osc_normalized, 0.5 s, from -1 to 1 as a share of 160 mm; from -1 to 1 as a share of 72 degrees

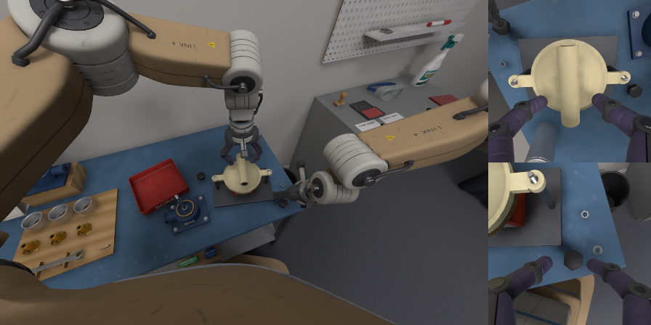R 354 -104 90, 34 18 -92, 20 -97 -12, 39, tips 0 -28 146, 0 28 146. L 417 55 176, 0 1 -100, -26 97 1, 51, tips 0 34 146, 0 -33 147. Base. Head 7 53. Camera 95 8 603, 59 7 -80, 12 -99 0

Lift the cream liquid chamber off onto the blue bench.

[0.000, 0.000, 0.000, 0.000, 0.000, 0.000, 0.38, 0.000, 0.000, 0.000, 0.000, 0.000, 0.000, -0.002, -0.002, -0.210, -0.003, 0.003, -0.003, 0.37, 0.000, -0.018, 0.000, 0.000, 0.014, 0.003, 0.000, 0.000, 0.000, 0.000, 0.000]
